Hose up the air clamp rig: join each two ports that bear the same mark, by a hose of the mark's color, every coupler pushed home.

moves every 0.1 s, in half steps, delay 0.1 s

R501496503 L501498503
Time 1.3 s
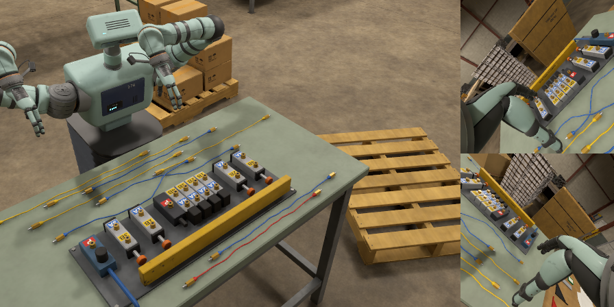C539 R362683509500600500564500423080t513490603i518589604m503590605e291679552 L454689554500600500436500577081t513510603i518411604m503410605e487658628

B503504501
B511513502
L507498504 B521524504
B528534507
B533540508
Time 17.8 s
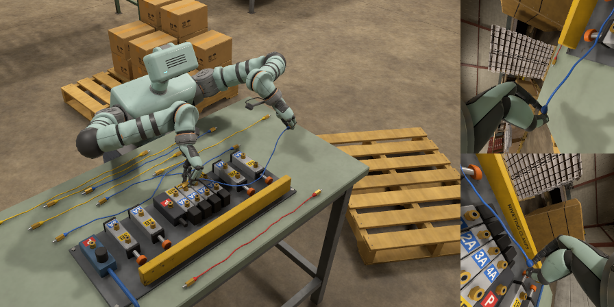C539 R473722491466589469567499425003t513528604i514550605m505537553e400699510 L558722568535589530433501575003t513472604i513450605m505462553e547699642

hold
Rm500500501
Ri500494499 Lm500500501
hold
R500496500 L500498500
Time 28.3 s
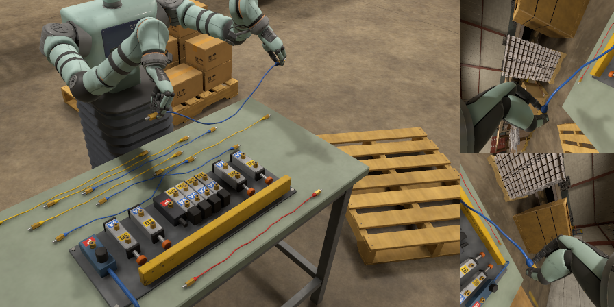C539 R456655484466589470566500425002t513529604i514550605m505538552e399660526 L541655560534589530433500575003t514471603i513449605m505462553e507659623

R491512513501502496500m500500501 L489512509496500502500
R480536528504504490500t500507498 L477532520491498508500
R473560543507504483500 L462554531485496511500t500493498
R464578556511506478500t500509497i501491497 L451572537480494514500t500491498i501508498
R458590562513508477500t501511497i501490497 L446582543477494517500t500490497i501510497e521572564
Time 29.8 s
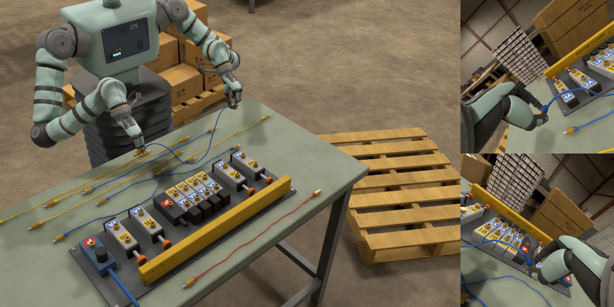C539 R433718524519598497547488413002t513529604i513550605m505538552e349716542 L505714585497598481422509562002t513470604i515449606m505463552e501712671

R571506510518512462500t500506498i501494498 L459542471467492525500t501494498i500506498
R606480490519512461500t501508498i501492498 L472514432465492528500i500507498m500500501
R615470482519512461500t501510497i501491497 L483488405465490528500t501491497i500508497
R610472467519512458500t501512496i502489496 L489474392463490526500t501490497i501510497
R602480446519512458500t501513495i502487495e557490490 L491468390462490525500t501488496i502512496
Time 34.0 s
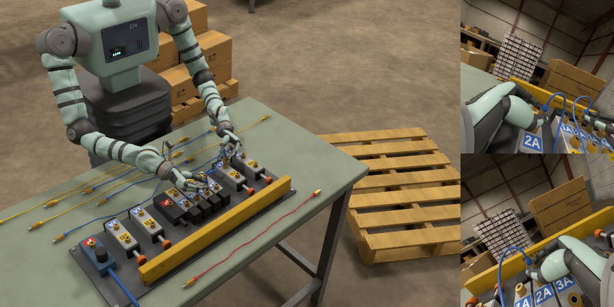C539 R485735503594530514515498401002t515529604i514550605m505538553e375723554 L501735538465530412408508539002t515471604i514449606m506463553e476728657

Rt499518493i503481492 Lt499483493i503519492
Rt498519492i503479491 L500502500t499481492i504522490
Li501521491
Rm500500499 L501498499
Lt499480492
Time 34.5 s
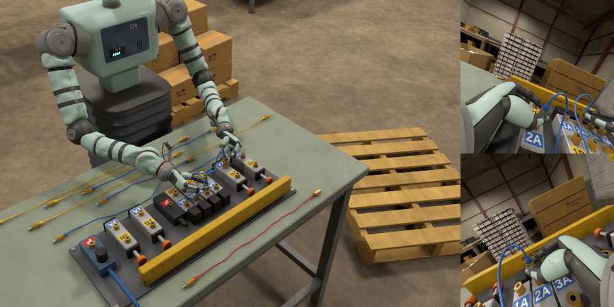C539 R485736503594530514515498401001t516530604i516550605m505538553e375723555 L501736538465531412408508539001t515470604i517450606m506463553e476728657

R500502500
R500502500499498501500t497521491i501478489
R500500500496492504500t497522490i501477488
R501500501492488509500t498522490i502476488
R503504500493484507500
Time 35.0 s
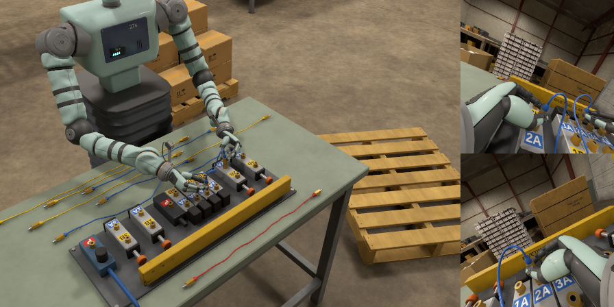C539 R485736503594531516518497402001t516530604i515550605m505538552e374722552 L501736538465531412408508539001t515470604i516450606m506463553e476728657

R500510500497486503500
R499512501499504501500
R499508504500522500500
R499508507501530501500
R499510507500528503500
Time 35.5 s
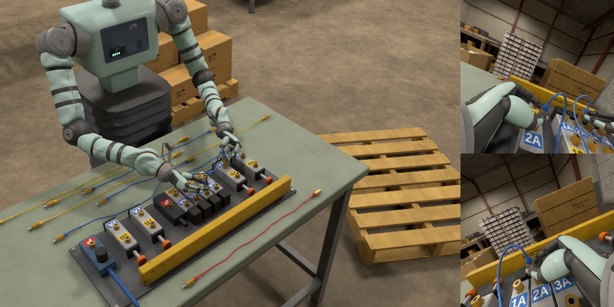C539 R485736503593533515518494402001t516530604i514550605m505538552e375722553 L501736538465531412408508539001t515470604i516450606m506463553e476728657

R500510503500506503500
R500510497501486501500
R498508496501486501500
Rt497522490
R500506500 Lt501481492m500500499
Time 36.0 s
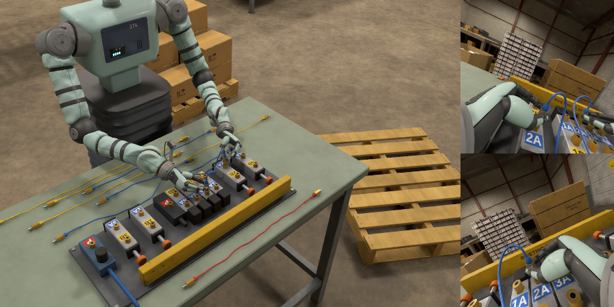C539 R485737504593534512515494401001t516530604i514550605m505538552e376724556 L501736538465531412408508539001t515470604i516450606m506463553e476728657

hold
hold
hold
R500502500t497517493i503481492 L500498500t500485494i500517493
R499498501t499506498i501493498 Lt500495498i500506498
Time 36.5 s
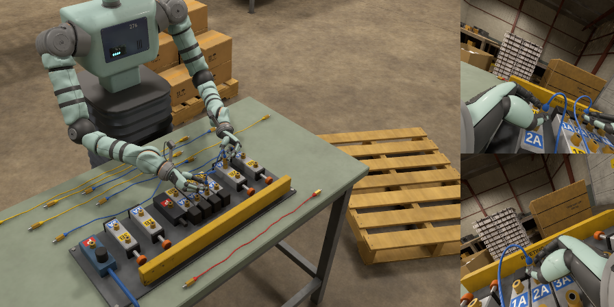C539 R485736504593534512515494401001t516530604i514550605m505538552e376724556 L501736538465531412408508539001t516470604i516450606m506463552e476728656

R499498501t500499500i499500500 L499498501t500501500i501500500
Rt500499500i499501500 Lt500501500i501499500
R499496501t500499500i500502500 L499496501t500502500i501498500
R499490501t500499500i500502500 L497490500t500502500i500498500
R499476501503500505500t500498500i500502500 L496476502507500501500t500503500i500497500
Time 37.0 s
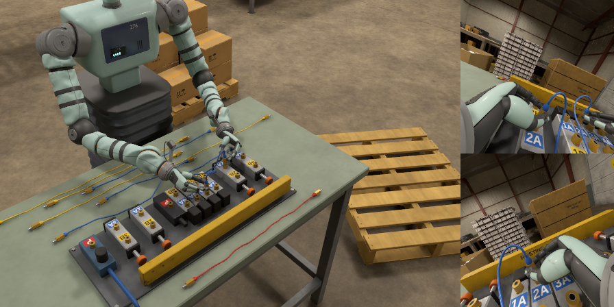C539 R485736504593534512515495401005t516527604i513552605m505538552e376724556 L501736538465531412408508539005t516473604i516448606m506463552e476728657

R499464504505500510500 L493464502516498503500e515492495
R499466504505500512500e499486477 L493466502519498503500t499502500i499498499m500501504e516490491
R499474501505500510500t499499500m500499504e500486479 L495476503517500502500t498501500i498499499m500502506e512492489
R499484501503500505500t498498500m500498506 L497486503i498500500m500502506
Ri499501500m500499506 L499494501503500500500i498500500m500500505
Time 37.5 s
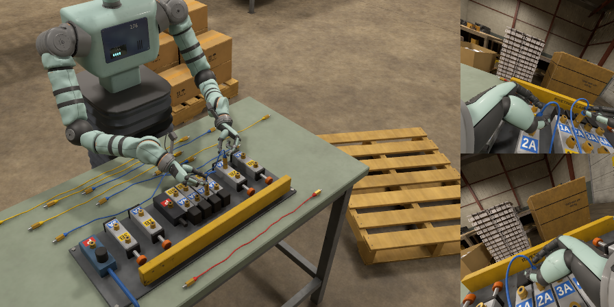C539 R485730504590541514515500401008t516525604i513554605m505538553e375722552 L500730538465541416408501539009t515476604i515445605m506464555e478726656

Rt498499501m500500502 Lm500499504
Rm500500502 Lt499501501m500499503
Rt499500500m500500502 Li499500500
Lm500500501
Rt499504500i500496500m500501504 Lt500497500i500502500m500500501
Rt500505500i501494500 L500496500501500501500t499494500i500505500
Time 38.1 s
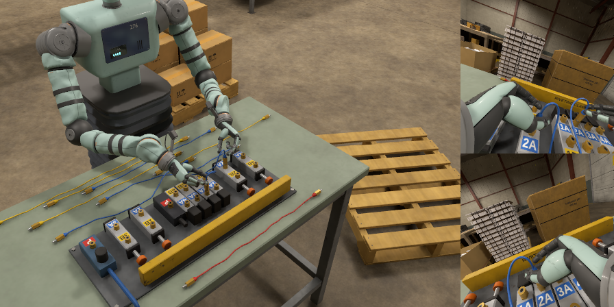C539 R485729504590542514515500401009t513524605i513555606m506536559e375721552 L500729538465542417408501539010t513477605i513444605m506464561e478726655

R499498499t500505500 L500496500500500503500
Rt500505500i501494500 L500498500t500494500i501505500
Rt500505500i501494500 Lt500494500i500505500
Rt500505500i501494500 L499496501t500494500i500505500
Rt500505500i501494499 Lt500494500i500505500
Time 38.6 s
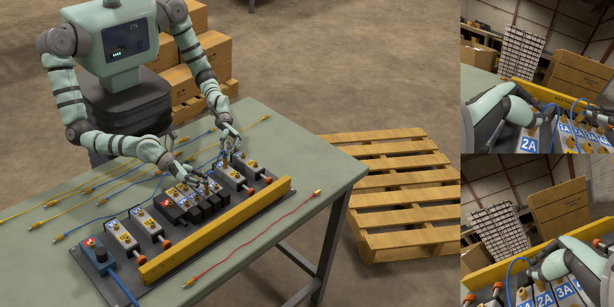C539 R485730503590542514515500401000t513530605i514547606m506537563e375721552 L501729538464542417408500539000t513469605i513451606m506464562e479726655

Rt500506500i501494499 Lt500494500i501506500
Rt500507500i501493498 Lt500493499i501507499
R500498503t500508499 L500498500t500492499i501508498
Rt500508497i501491497 L501498499
R501500501t500516494i502483493m500500497 L503500500t501484495i503515495m500500498
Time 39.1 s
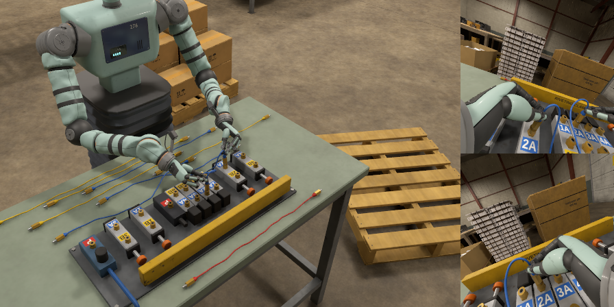C539 R485729504590542514515500401000t513534606i514546606m505537563e376721552 L501729538464542417408500539000t513467606i513454606m506464562e479726655

R501504501t501522491i503476489 L503504500t502477492i504522491m500500497
R500510500t501523491i503476489 L503512500t502476490i504524489
R499516499m500500497 L503518500t501478492i502522491m500500497
R500522497t500519493i502479491 L503524500t500484495i501516494m500500497
R502528494500500503500t499513496i501485495m500500497 L504528498t499488496i501513495
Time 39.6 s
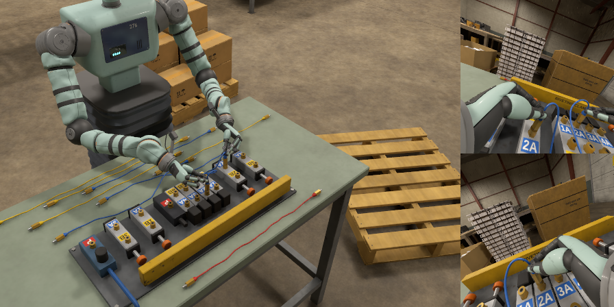C539 R485730504590541514516500401000t514535606i515546606m506537559e376721552 L501730538464541416408500539000t514465606i514454606m506464559e479725655

Rt499511496i501487495 Lt500487496i502512496
R504526493
hold
R504524493m500500501 Lt496487496m500500501
hold
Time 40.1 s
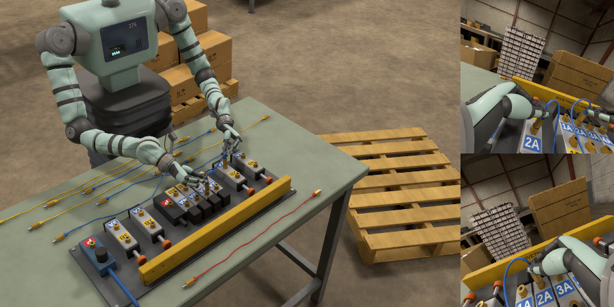C539 R485731504590541514516499401000t514534606i514546606m506537556e376721552 L502732539464541416408500539000t519466606i514455606m506463557e479726655

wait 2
R503518497
R503520497
R504522496m500500501
R503524497
R503524497
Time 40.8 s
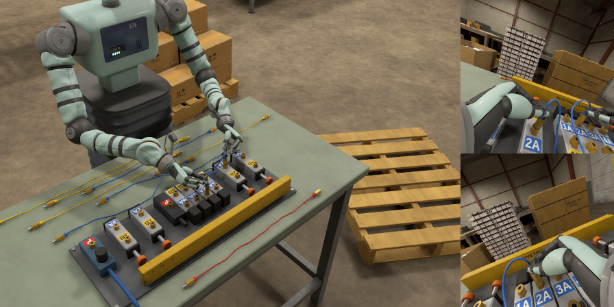C539 R485732504590541514516499401000t514534606i514546606m506537558e376721552 L502732539464541416408500539000t520466606i514456606m506463558e479726655

hold
hold
L500508497t494489497i501508497
L499500499t493498498i500501499m500500502
L500498497t493508499i499492500m500500504
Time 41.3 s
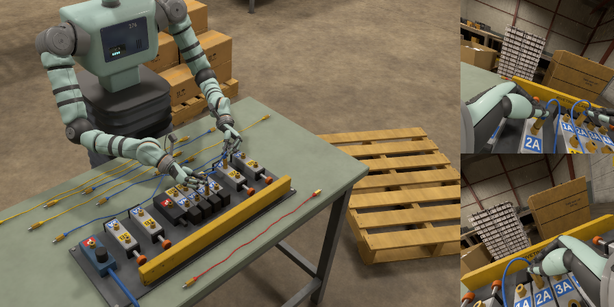C539 R485732504590541514516499401000t514534606i514546606m505537558e376721552 L502731539464541416408500539000t519465606i514455606m506463558e479726655

L500498497t494511498i499490499
Lt494512498i499490499
L501498496t498507499i500494499
L501496493i500498500
L498496490
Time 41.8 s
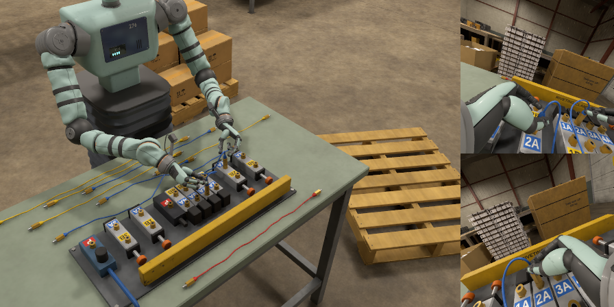C539 R485732504590541514516499401000t514534606i514546606m505537558e376721552 L501731539464542416408500539010t512477604i513444605m506463562e479726655

L498496490
L501496493
L502498494
hold
hold
hold
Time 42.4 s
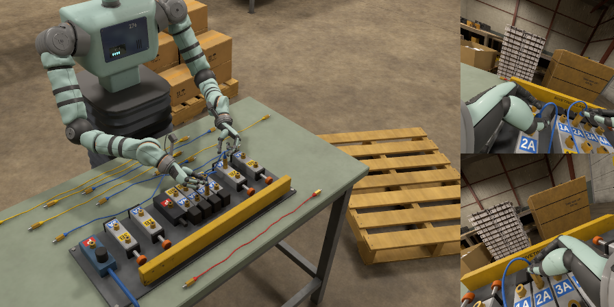C539 R485732504590541514516499401000t514534606i514546606m505537558e376721552 L500730538464542416408500539010t512477604i513445605m506463562e479726654

hold
L504502496
L505504494
L505504494
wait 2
L503500497t500499500i500501500
L503500500t500496500i500504500
hold
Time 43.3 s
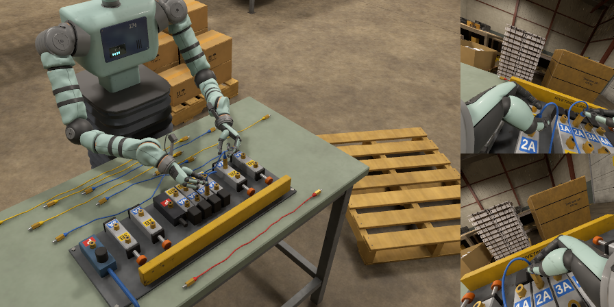C539 R485732504590541514516499401000t514534606i514546606m505537558e376721552 L501730537464542416408500539010t512477604i513445605m506463562e479726653

Lt500496500i500504500
Lt500496500i500505500
hold
Lt500496500i500505500
Lt500496500i501505500
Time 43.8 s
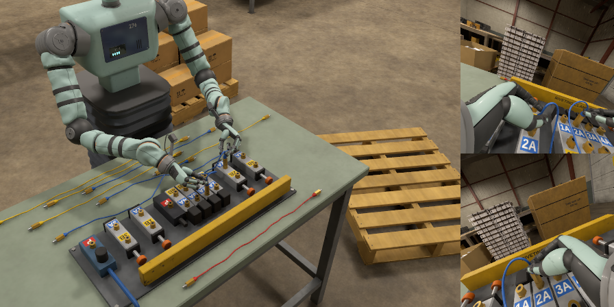C539 R485732504590541514516499401000t514534606i514546606m505537558e376721552 L501730538464542416408500539002t513471604i513451605m506463562e479726654

L504500496t500496500i501505500
Lt500496500i501506499
L504502496t500496500i501506499
L504504496t500495500i501506498
L504512496t500494500i501507498
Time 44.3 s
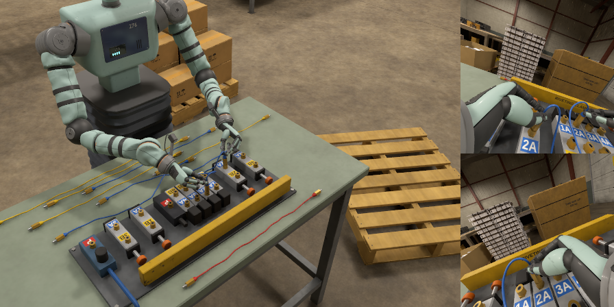C539 R485732504590541514516499401000t514534606i514546606m505537558e376721552 L501730538464542416408500539000t513468605i514455606m506463562e479725654

L504522498503500500500t500495498
L504528498t499490496i501511496m500500499
L504530498t497490496i501511496m500500498
L503528497503500500500m500500497
hold
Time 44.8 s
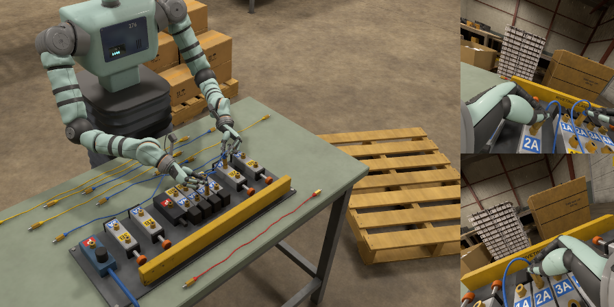C539 R485732504590541514516499401000t514534606i514546606m505537558e376721552 L502732538464541416408500539000t519468605i514456606m506463561e479726654

hold
L502514494t494489497m500500499
L501504496t493494498i501505498m499500500
L502502494t492502499i499496500m500500502
L504502496t493508499i499490500m500500504
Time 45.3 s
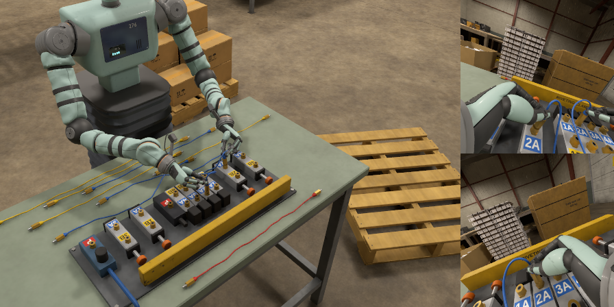C539 R485732504590541514516499401000t514534606i514546606m505537558e376721552 L502732538465542416408501539000t520468605i514456606m505463559e479726654

Lt493508499i499489499
L501500496t496508499i499490499
L498496493t499503500i500495500
L495492490i500499500
L497492492
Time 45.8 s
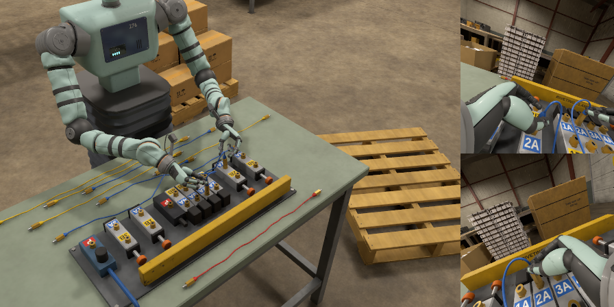C539 R485732504590541514516499401000t514534606i514546606m505537558e376721552 L501731538465543417408500539010t512477604i513444605m505463563e479726654

L498496493i500501500
L500498494
hold
hold
hold
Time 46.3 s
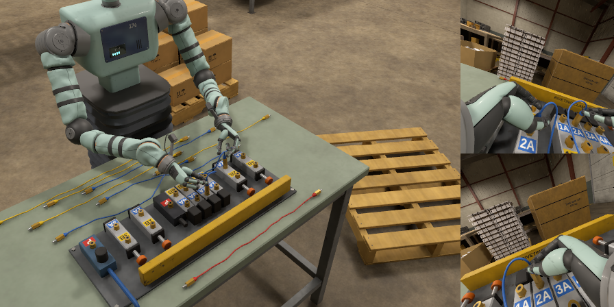C539 R485732504590541514516499401000t514534606i514546606m505537558e376721552 L500730537465543417408500539010t513477605i513445605m505463563e478726653

L504500498t500495500i500504500
L505500497
Lt500495500i500504500
Lt500495500i500504500
Lt500495500i500504500
Lt500495500i501504500
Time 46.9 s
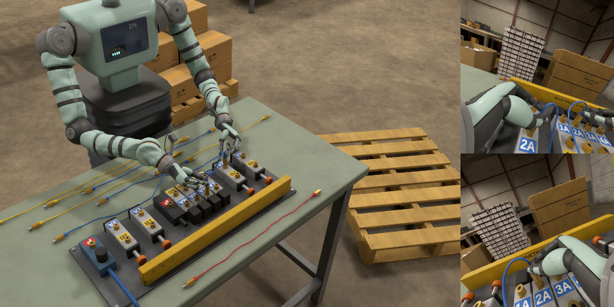C539 R485732504590541514516499401000t514534606i514546606m505537558e376721552 L500730537465543417408500539001t513470605i513450605m505463563e478726653

Lt500495500i501505500
Lt500495500i501505500
L505502497t500494500i500505500
L507502498t500493499i501506499
L507504498t500492499i501507498
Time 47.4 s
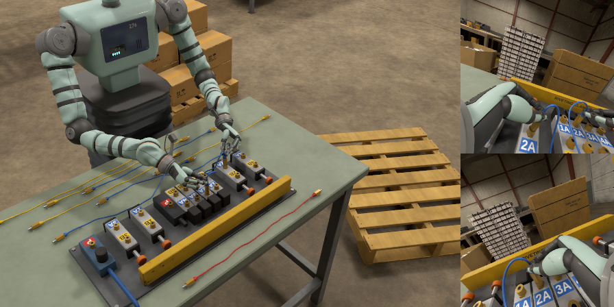C539 R485732504590541514516499401000t514534606i514546606m505537558e376721552 L501730537464542417408500539000t513467606i514454606m505463563e479726653

L507508498
L504514498t501484495i502514495m500500498
L504524498t501478492i503521492m500500497
L506530500t501476490i504523490
L506534500m500500497
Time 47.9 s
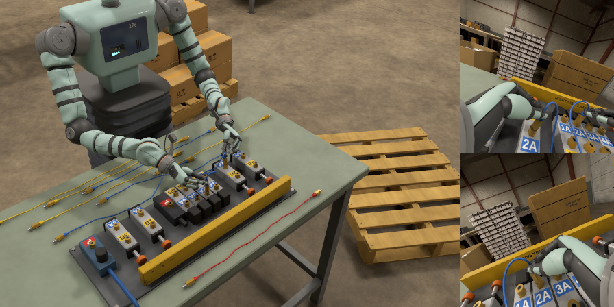C539 R485732504590541514516499401000t514534606i514546606m505537558e376721552 L501731538464541416408501539000t515466606i515456606m505463560e479726654

Lt499479493i502517493m500500497
Rt500512497 Lt496485495i501511496
Lt495487496i501510497m500500498
hold
hold
